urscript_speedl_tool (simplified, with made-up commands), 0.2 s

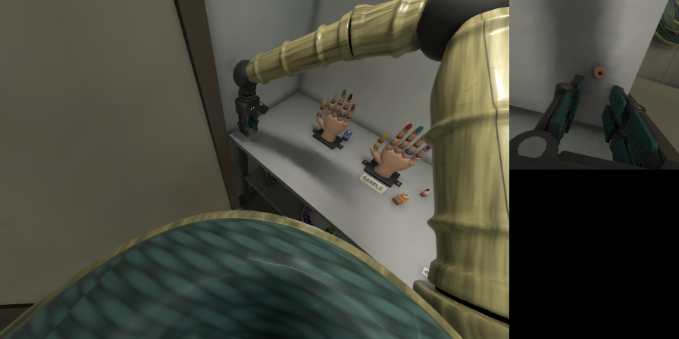R -26 553 588, 0 100 0, -74 0 -67, 36. Camera 1366, 0 83 56, 100 0 0

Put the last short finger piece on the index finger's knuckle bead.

speedl(in_tool([0.064, -0.003, 0.080, 0.00, 0.00, 0.00]), a=5)
rq_move(172)
